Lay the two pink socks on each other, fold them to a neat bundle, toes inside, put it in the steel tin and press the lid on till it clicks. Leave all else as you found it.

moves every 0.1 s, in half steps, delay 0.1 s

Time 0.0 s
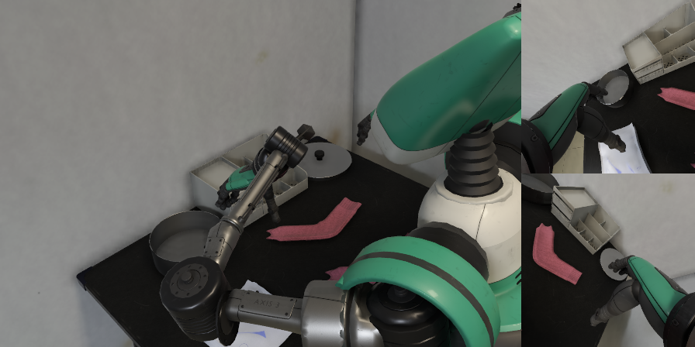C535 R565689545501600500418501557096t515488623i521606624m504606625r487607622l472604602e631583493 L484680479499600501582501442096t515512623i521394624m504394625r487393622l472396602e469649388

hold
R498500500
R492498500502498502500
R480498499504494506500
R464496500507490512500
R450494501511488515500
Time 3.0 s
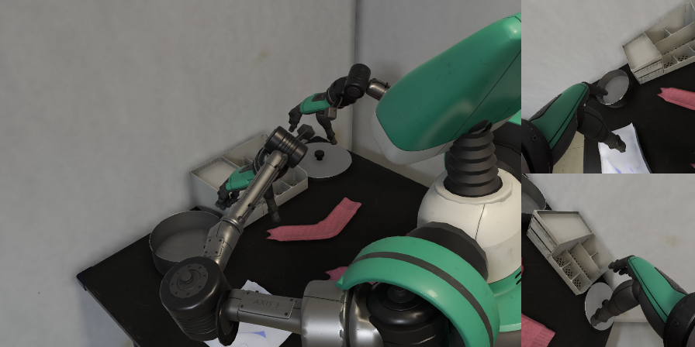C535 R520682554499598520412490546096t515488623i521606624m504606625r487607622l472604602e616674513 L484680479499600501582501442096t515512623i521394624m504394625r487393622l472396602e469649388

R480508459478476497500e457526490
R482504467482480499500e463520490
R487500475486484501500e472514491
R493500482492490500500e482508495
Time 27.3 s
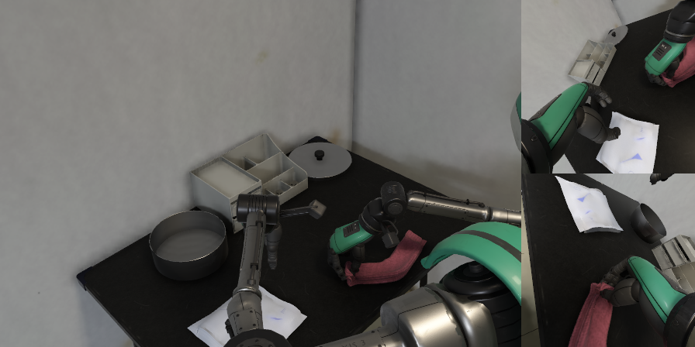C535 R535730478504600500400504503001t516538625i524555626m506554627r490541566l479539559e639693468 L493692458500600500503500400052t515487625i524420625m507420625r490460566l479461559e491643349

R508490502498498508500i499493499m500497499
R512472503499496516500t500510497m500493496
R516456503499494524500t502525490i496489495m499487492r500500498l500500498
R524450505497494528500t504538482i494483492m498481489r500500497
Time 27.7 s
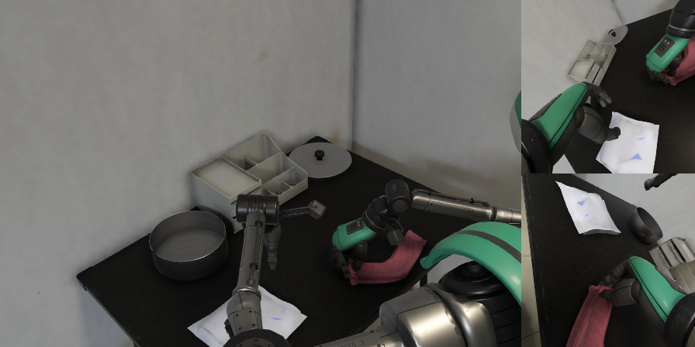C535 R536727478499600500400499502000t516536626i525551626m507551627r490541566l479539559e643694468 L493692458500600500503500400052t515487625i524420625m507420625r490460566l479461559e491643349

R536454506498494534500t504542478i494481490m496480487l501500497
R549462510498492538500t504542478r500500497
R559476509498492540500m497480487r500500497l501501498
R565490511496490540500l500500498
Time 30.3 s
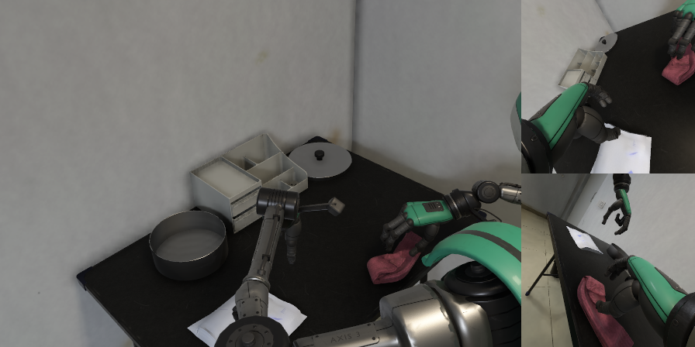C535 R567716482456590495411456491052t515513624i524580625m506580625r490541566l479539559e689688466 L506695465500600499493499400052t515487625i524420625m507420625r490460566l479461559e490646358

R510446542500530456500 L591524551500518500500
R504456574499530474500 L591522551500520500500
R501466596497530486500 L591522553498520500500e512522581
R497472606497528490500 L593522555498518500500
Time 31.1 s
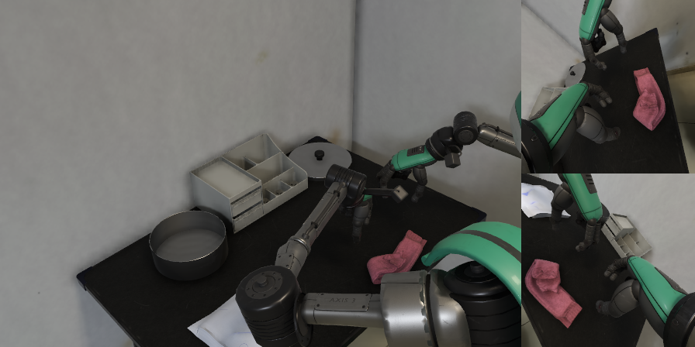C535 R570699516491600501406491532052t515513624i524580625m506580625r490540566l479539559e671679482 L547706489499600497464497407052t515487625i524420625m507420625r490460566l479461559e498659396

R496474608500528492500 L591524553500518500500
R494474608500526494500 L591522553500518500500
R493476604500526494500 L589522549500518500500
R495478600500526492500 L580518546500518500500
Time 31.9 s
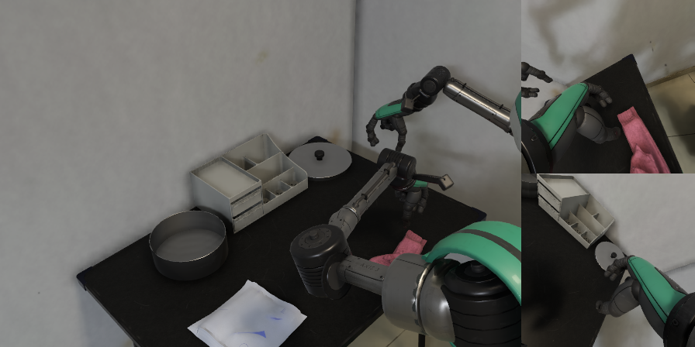C535 R569690554500600499421500561052t515513624i524580625m506580625r490540566l479539559e652667491 L578713506497600496445495417052t515487625i524420625m507420625r490460566l479461559e517663419

hold
hold
L506526498
L510552493e508516498
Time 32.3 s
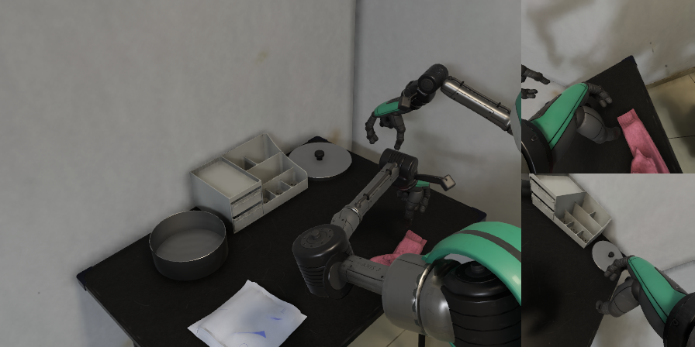C535 R569690555500600500422500562052t515513624i524580625m506580625r490540566l479539559e651666491 L578714507498600497445496417052t515487625i524420625m507420625r490460566l479461559e518664419

L512562491
L508552496
L506544496
L504532498
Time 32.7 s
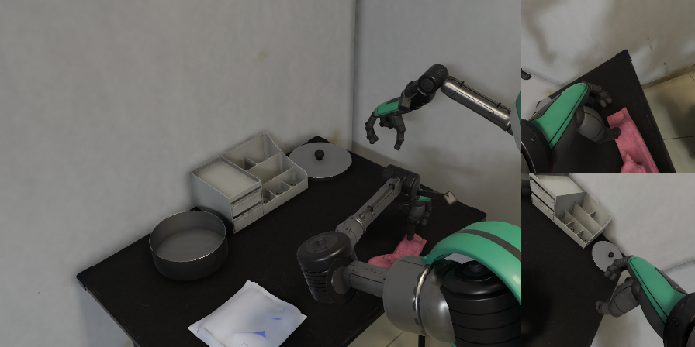C535 R569690555500600500422500562052t515513624i524580625m506580625r490540566l479539559e651666491 L580726505498600496445496417052t515487625i524420625m507420625r490460566l479461559e520668418

L500528498
L500526500
L500516500
L500510498
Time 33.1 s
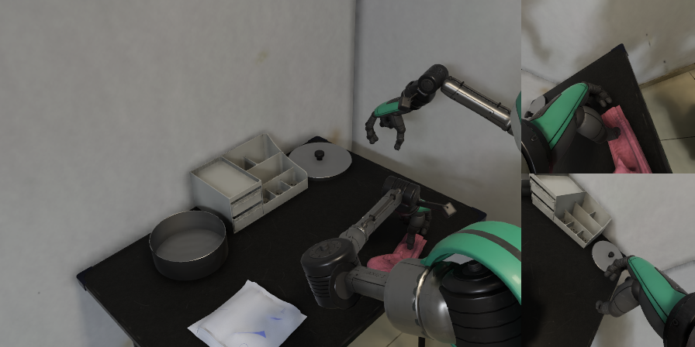C535 R569690555500600500422500562052t515513624i524580625m506580625r490540566l479539559e651666491 L581731505498600497445496417052t515487625i523420625m507421625r490460566l479461559e521670418

hold
Lt500499499m500498500
Lt500497499i500502500m500502500
L498508496t500495500i500505500m500504500
L496506492t500494500
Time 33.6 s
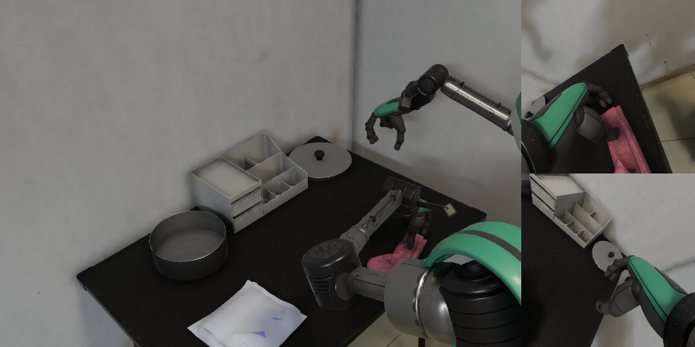C535 R569690555500600500422500562052t515513624i524580625m506580625r490540566l479539559e651666491 L581731506498600497445497417051t515487624i523421625m506421625r490460566l479461559e521670418

L493506490m500504500
L494506492t500495500i500505500m500504500
L496506492i500505500m500504500
L496506492t500496500m500504500
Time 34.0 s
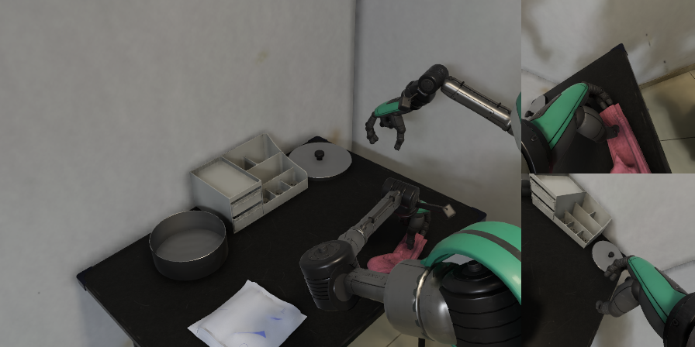C535 R569690555500600500422500562052t515513624i524580625m506580625r490540566l479539559e651666491 L580731504498600497445496417039t515481624i524426625m506428625r490460566l479461559e520670417

L494506492t500496500i500505500m500504500
L493506490t501496500i500505500m500504500
L493506490i500505500m500504500
L496506492t500497500i500505500m500504500
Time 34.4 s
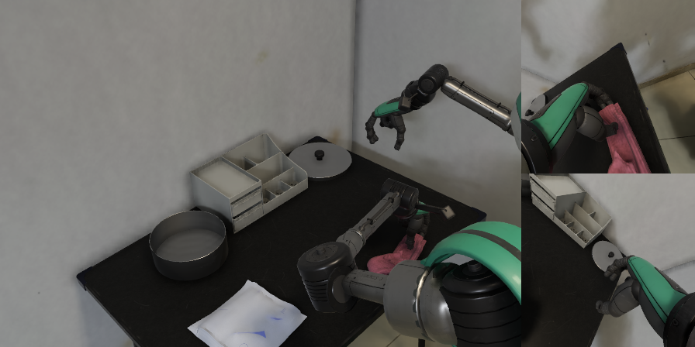C535 R569690555500600500422500562052t515513624i524580625m506580625r490540566l479539559e651666491 L579731503498600497445496417030t515476624i524430625m506432625r490460566l479461559e519670416

L496506492i500505500m500504500
L494506492t500498501i500505500m500504501
L493506490t500498501i500505500m500504500
L493506490t500498501i500505500m500505500
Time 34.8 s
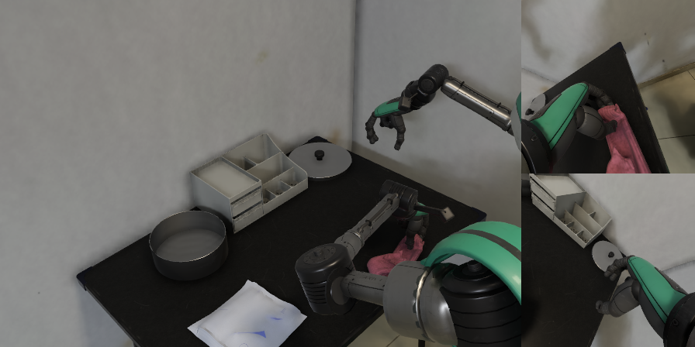C535 R569690555500600500422500562052t515513624i524580625m506580625r490540566l479539559e651666491 L578731502498600497445496417019t515471624i524436626m506437626r490460566l479461559e518670415

L494508492t500497501i500505500m500506500
L496508492t500498501i500506500m500505500
L496508492t500498501i500506500m500505500
L494508492t500497501i500506500m500506500
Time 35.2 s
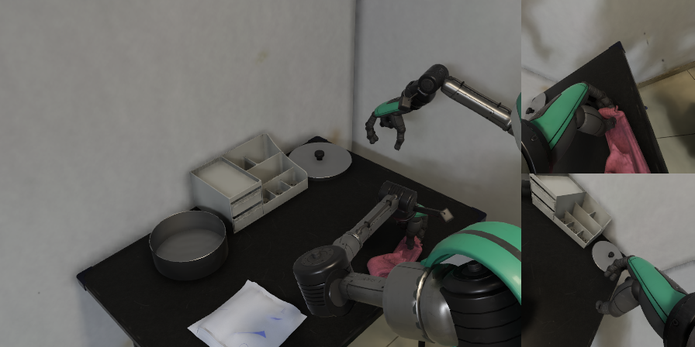C535 R569690555500600500422500562052t515513624i524580625m506580625r490540566l479539559e651666491 L578731501498600497445496417008t515466624i524442626m506443626r490460566l479461559e517670414

Lt501496501i500506500
L496508494t500496500i500507499m500506499
Lt500494500i499508498m500507499
Lt500497499i499506498m500504498
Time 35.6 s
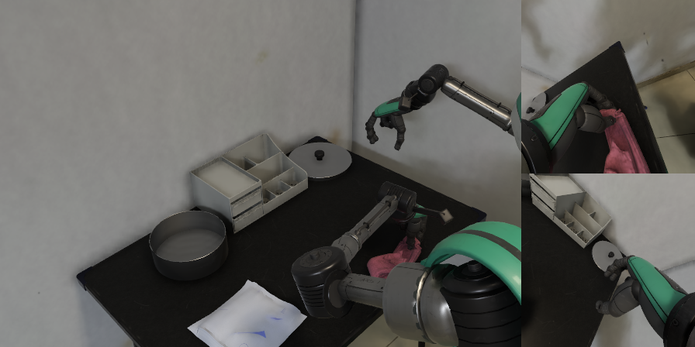C535 R569690555500600500422500562052t515513624i524580625m506580625r490540566l479539559e651666491 L577730500498600497445496417001t515463625i525446626m507446627r490460566l479461559e516670414

Lt502482494i497510496m499510495r500500499l500500499
L496506496t504468486i494517493m498517490r500500497l500500497
L494490494504502496500t506460478i493522490m497521487l501500497
L492472492509506489500r500500497
L489456491513506487500r500500497l501499497e466490470
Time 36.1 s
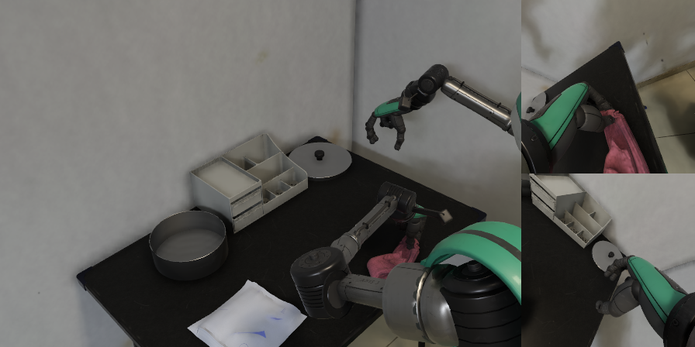C535 R569690555500600500422500562052t515513624i524580625m506580625r490540566l479539559e651666491 L577730500498600498444497417000t512462625i519447626m505447627r490460564l479461557e515670413

L487450489515506487500e464488468
L481450483517508485500t506461479m498521487r500500497l500500498e462492456
L475454475519510483500r500500497l500500498e461494444
L466458470521510481500l500500498
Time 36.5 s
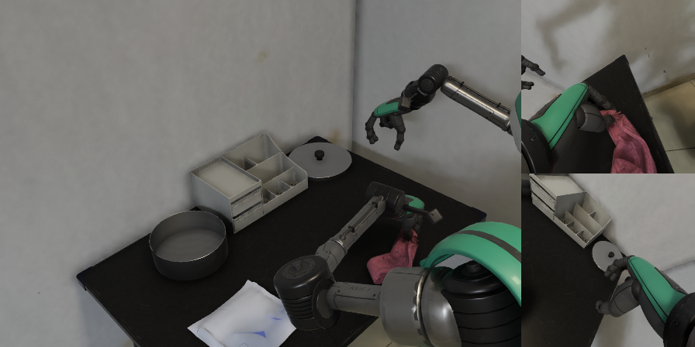C535 R569690555500600500422500562052t515513624i524580625m506580625r490540566l479539559e651666491 L574719497510599510440514421000t514461625i524448626m506447627r490460560l479460554e506668402

L462466464521510481500r500499498
L458478460521510481500l500499499
L456488460521510481500r500499499l500499499
L454498460519510481500r499499499
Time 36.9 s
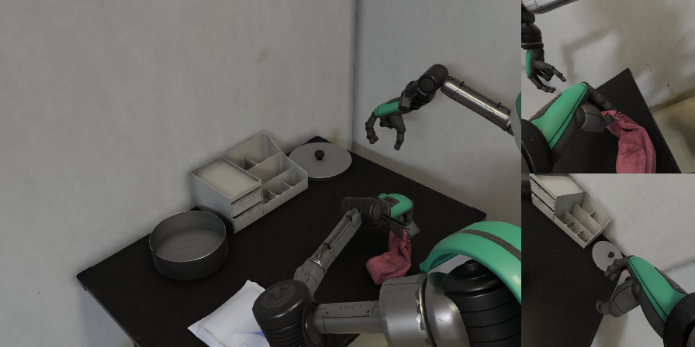C535 R569690555500600500422500562052t515513624i524580625m506580625r490540566l479539559e651666491 L567713491522595523438532429000t514461625i524448626m506447627r490459558l479460552e500668390

L456508460519512481500l500499499
L460518464519510481500r499499499
L464526468519510483500r500499499
L468530472519510485500
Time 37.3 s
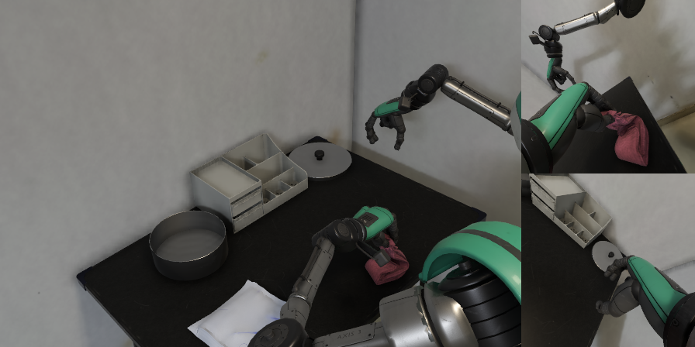C535 R569690555500600500422500562052t515513624i524580625m506580625r490540566l479539559e651666491 L557714483538586535439552440000t514461625i524448626m506447627r490458557l478459551e501676372

L475528477515508487500r500499499
L487518487510504491500
hold
hold
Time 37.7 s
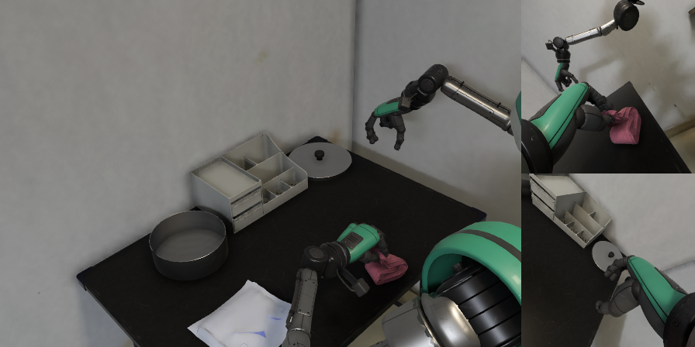C535 R569690555500600500422500562052t515513624i524580625m506580625r490540566l479539559e651666491 L553719479546579540441561448000t514460625i524448626m506447627r490458556l478458551e504681368

Lr500499500
L500500500i494521490m498520487
Lt504479492i499506498m500505496r500501502l500501501
L498498498t501517502i502475503m501475501r500501504l501501503
Lt501544500i500454500m500457499r500503507l501502507
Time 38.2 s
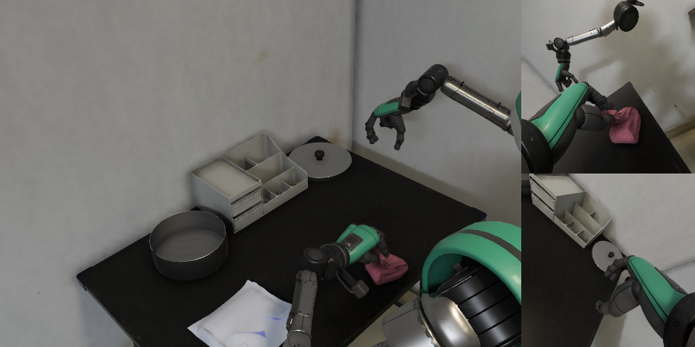C535 R569690555500600500422500562052t515513624i524580625m506580625r490540566l479539559e651666491 L553719479546579541441562448001t515460624i525444627m507442627r490458558l478459552e504681368

L498498496t501552499i499457499m499459499r500502508l500501505
L498496496t500535497i498472496m499474497r500501505
L496496496t500513497m500489498r500500502l500500502
L489492491494500506500t500502500r500500501
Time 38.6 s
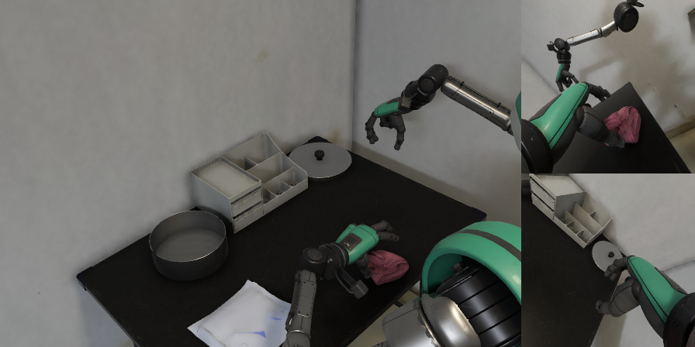C535 R569690555500600500422500562052t515513624i524580625m506580625r490540566l479539559e651666491 L553718478546579541441562448091t515507624i524401626m506401625r490460565l478460557e504681367

L483486485489500513500r500500501e472462493
L481478483483498517500l500500501e464446496
L487474485479492521500t500499500
L500464494473484525500
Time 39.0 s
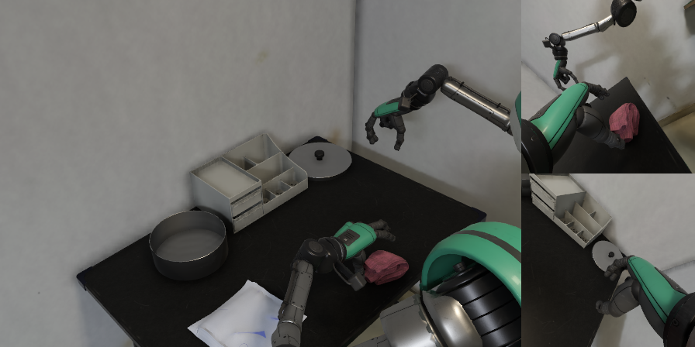C535 R569690555500600500422500562052t515513624i524580625m506580625r490540566l479539559e651667491 L549715475538586533436551442094t515508624i524399625m507399625r490460566l478461559e499674366

L512460503467478528500
L519462511467470528500
L521472513469460524500
L519480513475450517500
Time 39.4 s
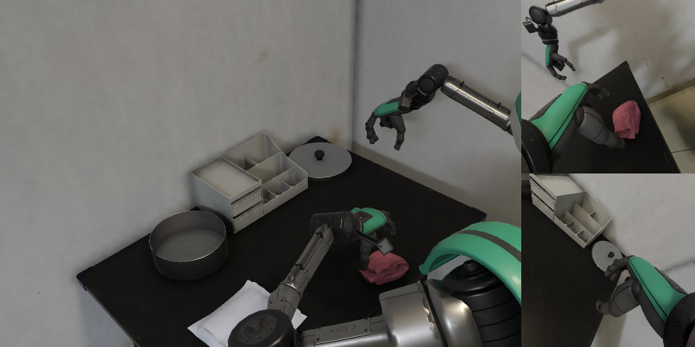C535 R569690555500600500422500562052t515513624i524580625m506580625r490540566l479539559e651666491 L551708475515597518441524423093t515507624i524399625m507399625r490460566l478461559e493661372

L515488511482442509500
L513494511488438503500
L515496511490438501500
L515498513490438503500
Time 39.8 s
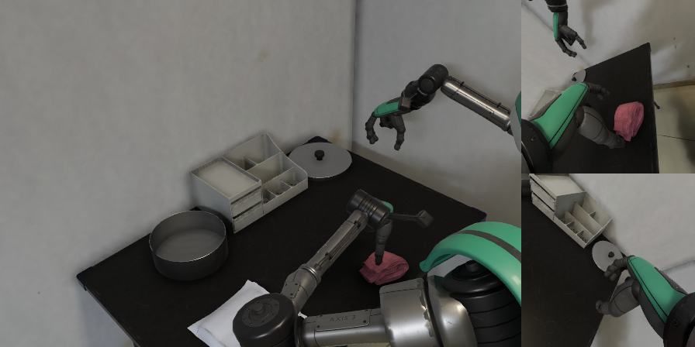C535 R569690555500600500422500562052t515513624i524580625m506580625r490540566l479539559e651666491 L553706477505599509477510403093t515507624i524399625m507399625r490460566l478461559e494661380

L515500513490436503500
L517502511490436503500
L517502511488438503500e540522570
L512502507490454503500e531512556
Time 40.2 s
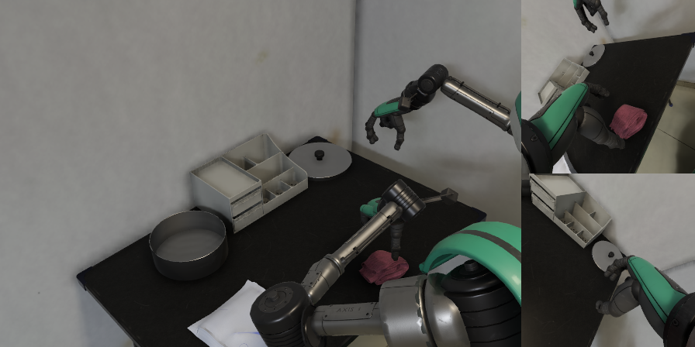C535 R569690555500600500422500562052t515513624i524580625m506580625r490540566l479539559e651666491 L557706480501600503521503402093t515507624i524399625m507399625r490460566l478461559e500668391

L506500504496478502500
hold
hold
L500504500m500501500
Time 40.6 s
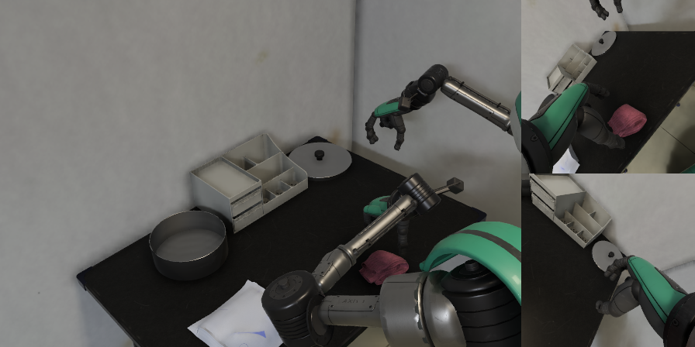C535 R569690555500600500422500562052t515513624i524580625m506580625r490540566l479539559e651667491 L558706480500600501536501407093t515507624i524399625m507399625r490460566l478461559e504669398

L500526502500496500500t500501500m499500500
L498550502500492500500
L498568502500488500500m500499500
L496572504500488500500
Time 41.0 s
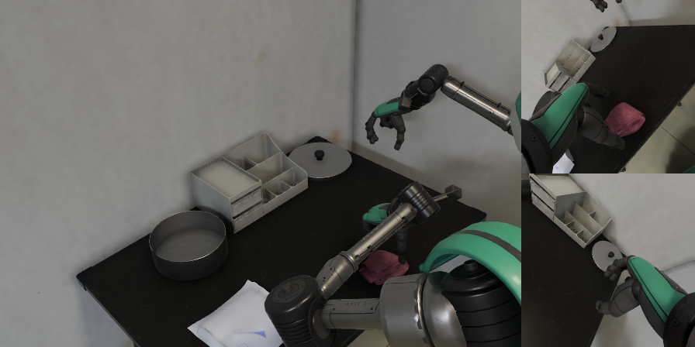C535 R569690555500600500422500562052t515513624i524580625m506580625r490540566l479539559e651666491 L557713481500600500540500408094t515508624i524399625m506399625r490460566l478461559e505672398

L498566504500488500500
L498554502500490500500e510516497
L500542500
L498532500
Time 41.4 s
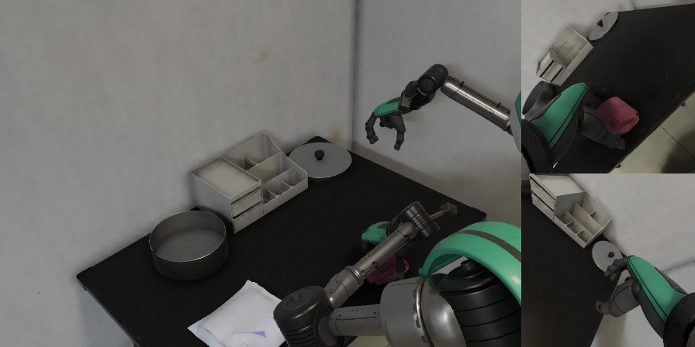C535 R569690555500600500422500562052t515513624i524580625m506580625r490540566l479539559e651666491 L557728482500600500547500412095t515508624i524399625m506398625r490460566l478461559e509677397

L500528498
L500524498
L500514500
Lm500500501
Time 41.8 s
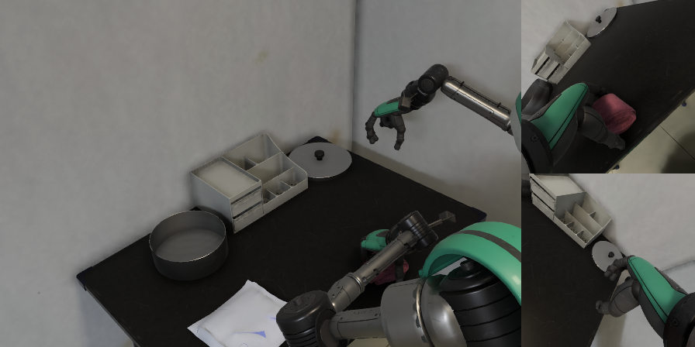C535 R569690555500600500422500562052t515513624i524580625m506580625r490540566l479539559e651666491 L557731482499600501547501412095t515508624i524399625m506398624r490460566l478461559e510679396

hold
hold
L500506498t500496500i500503500m500504501
L500504498t500490500i500509500m500510501
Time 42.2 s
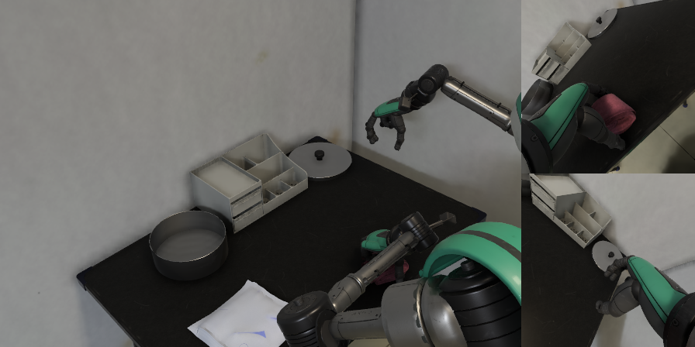C535 R569690555500600500422500562052t515513624i524580625m506580625r490540566l479539559e651666491 L557731482499600502547502412094t515509624i524399625m506399625r490460566l478461559e510679396

Lt500487500i500512500m500513501
L500504498t500487500i500512500m500513501
Lt500486500i500512500m500513500
Lt500486500i500512500m500512500
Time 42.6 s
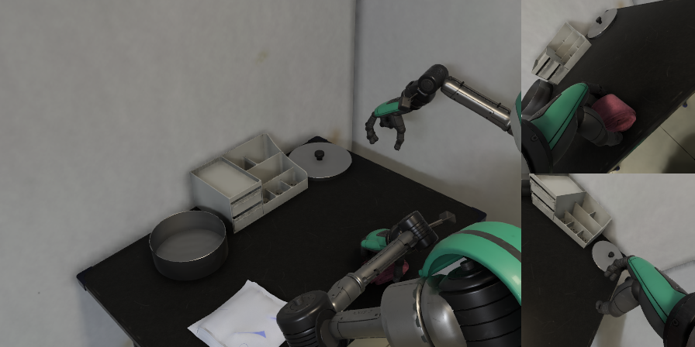C535 R569690555500600500422500562052t515513624i524580625m506580625r490540566l479539559e651666491 L557731482499600501547502412067t515494624i524415625m506408625r490460566l478461559e510679397

Lt500486500i500512500m500512500
Lt500488500i500511500m500512500
Li500505500m500511500
Lt500498500i499506500m500505500
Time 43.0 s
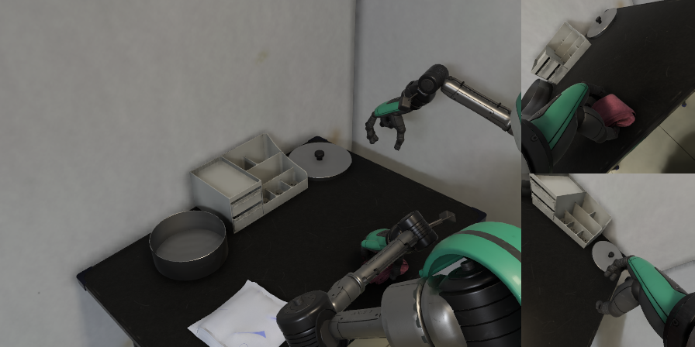C535 R569690555500600500422500562052t515513624i524580625m506580625r490540566l479539559e651666491 L557731482500600501547501412045t515483624i524423626m506422625r490460566l478461559e510679396

Lt500497500m500504500
Lt500497500
Lt501494499i499505499m500503499l501500500
Lt502479495i499513497m500510497r500500498l501500498
Lt503467490i498519496m500516495r500500497
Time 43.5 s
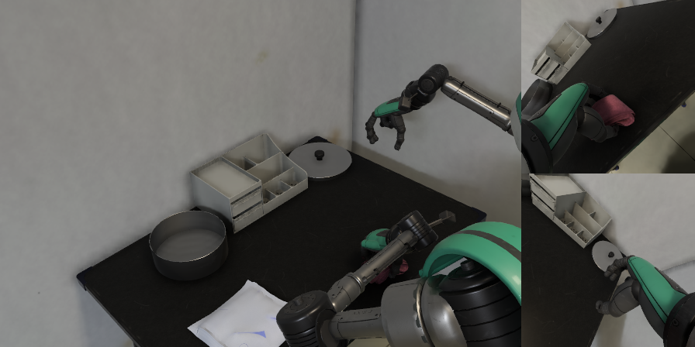C535 R569690555500600500422500562052t515513624i524580625m506580625r490540566l479539559e651666491 L557731482500600501547501412037t515479624i524425625m506429625r490460566l479461559e510679396

Ll501500497
Lt501490497i499508499m500507499r500500497
Lt500499501i500504500m500503501r500500497l501500498
Lt500502502i500503500m500502501l500500498
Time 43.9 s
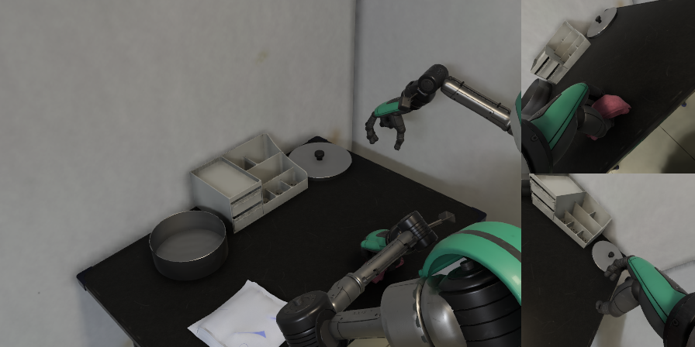C535 R569690555500600500422500562052t515513624i524580625m506580625r490540566l479539559e651666491 L557731482500600501547501412008t516461620i523437624m506439623r490460562l479461556e510679396

Lt500503502r500500497l500500498
Lt500503501i500502500m500501500l500500498
Lt499503501i500501501m500500501r500499498l500499498
Lt499503501l500499499
Lt499503501i501500501r499498501l500499501
Lr500499502l500500502
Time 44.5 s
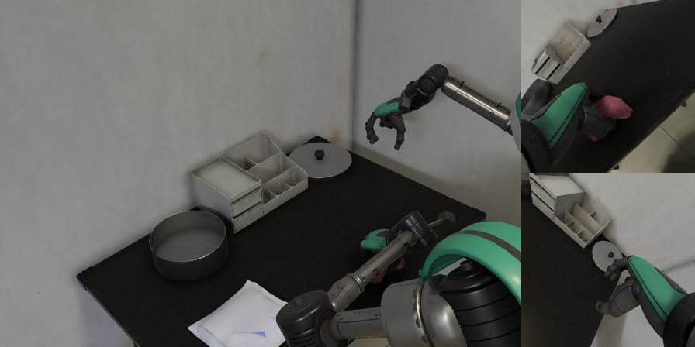C535 R569690555500600500422500562052t515513624i524580625m506580625r490540566l479539559e651666491 L557731482500600501547501412014t515467623i523437625m506439625r490460559l479460553e510679396

L500502498r500500503l500501503
L502480498
L502454498t500501500r500500502l501501502
L500434500r500500502l501500502e489476511
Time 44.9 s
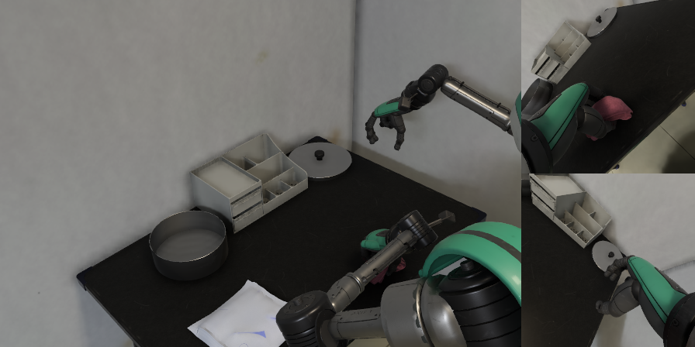C535 R569690555500600500422500562052t515513624i524580625m506580625r490540566l479539559e651667491 L557730482500600500547500412016t515469624i524437625m506439625r490459562l478460556e510678396

L500430500e489472513
L500428502t500501500r500500502e491474514
L500430500l500500501e493478514
L500430500e493478514
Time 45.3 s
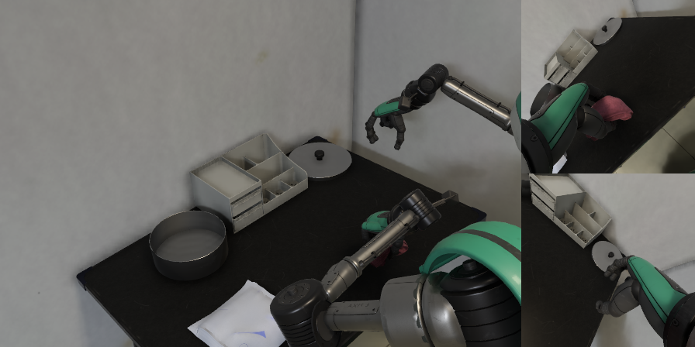C535 R569690555500600500422500562052t515513624i524580625m506580625r490540566l479539559e651666491 L557714482500600500547500412017t515470624i524437625m506439625r490459564l479460558e507672400

L500430500e495476516
L500438500
L500450500
L500472500
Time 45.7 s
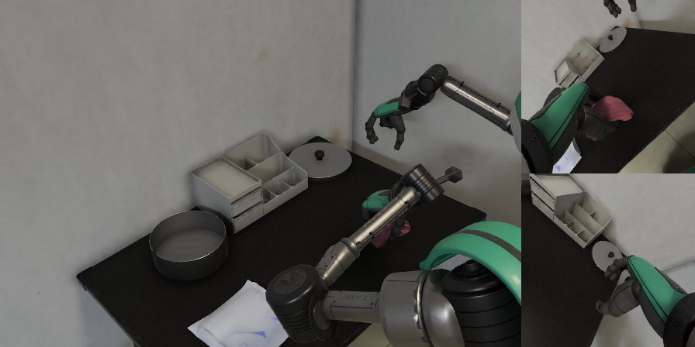C535 R569690555500600500422500562052t515513624i524580625m506580625r490540566l479539559e651666491 L557701482500600500547500412017t515470624i524437625m506439625r490459565l479460558e506668402

L500490500
hold
hold
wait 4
B501501501
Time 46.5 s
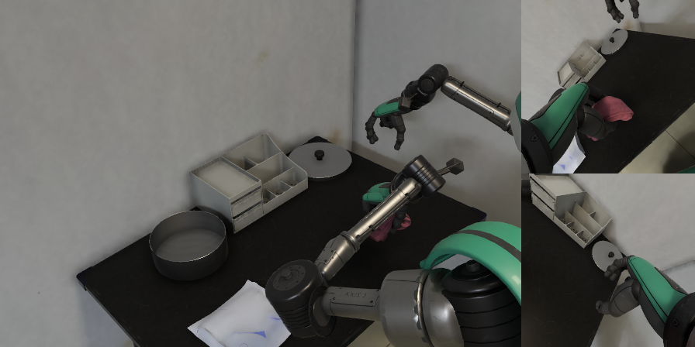C535 R569690555500600500422500562052t515513624i524580625m506580625r490540566l479539559e651666491 L557698482500600500547500412017t515470624i524437625m506439625r490459565l479460558e506668403

B503502502
B504503502
B505503503
B506504504
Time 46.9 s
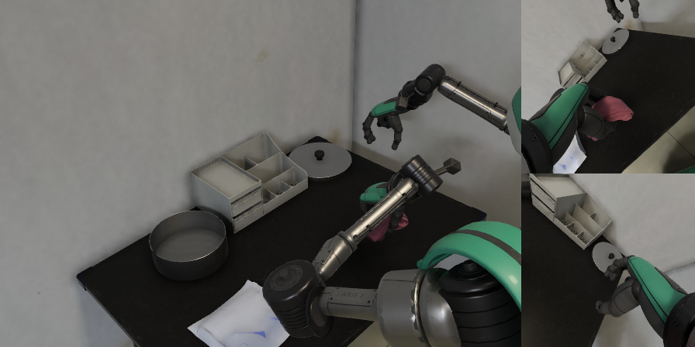C535 R567690556500600500421500562052t515513624i524580625m506580625r490540566l479539559e650666492 L555698482500600500547500412017t515470624i524437625m506439625r490459565l479460558e505668403

B507505504
B508506504
B509506505
B509506506
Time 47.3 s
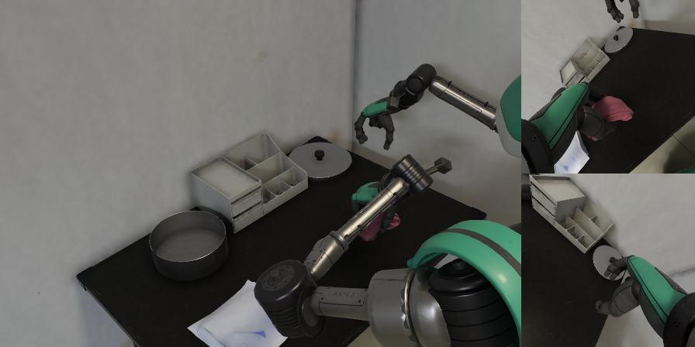C535 R561690557500600500421500561052t515513624i524580625m506580625r490540566l479539559e645666493 L550698483500600500548500412017t515470624i524437625m506439625r490459565l479460558e502668403

B508506505
B508506505
L502498498 B508505505
B508505505
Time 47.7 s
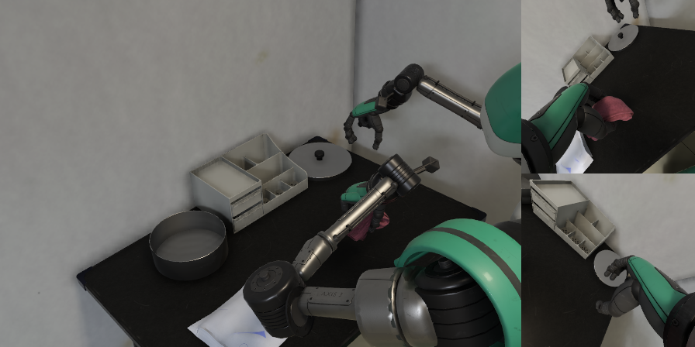C535 R554690558500600500419500559052t515513624i524580625m506580625r490540566l479539559e638666496 L544698483500600500550500413017t515470624i524437625m506439625r490459565l479460558e496668403

B507505504
B506505504
B505503503
B504502502
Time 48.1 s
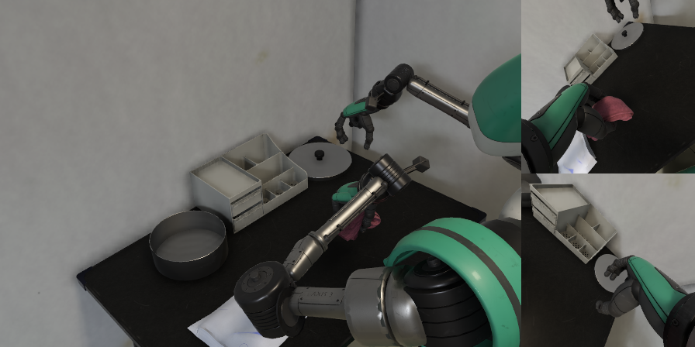C535 R549690558500600500419500558052t515513624i524580625m506580625r490540566l479539559e635666497 L540698484500600500551500414017t515470624i524437625m506439625r490459565l479460558e494668403

B503502501
hold
B501501501
B501501501
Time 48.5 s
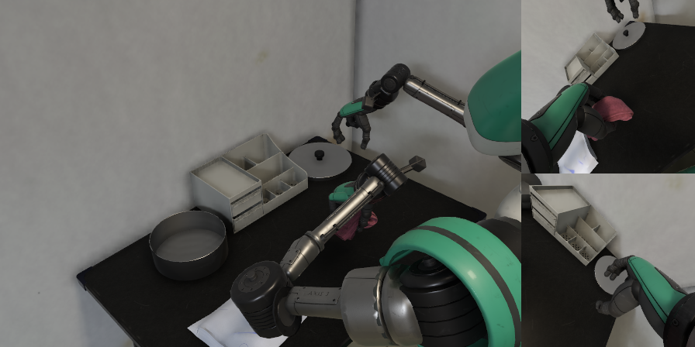C535 R547690558500600500419500558052t515513624i524580625m506580625r490540566l479539559e633666498 L539698484500600500551500414017t515470624i524437625m506439625r490459565l479460558e492668403

B503502502
B504503503
B506503504
B507504504
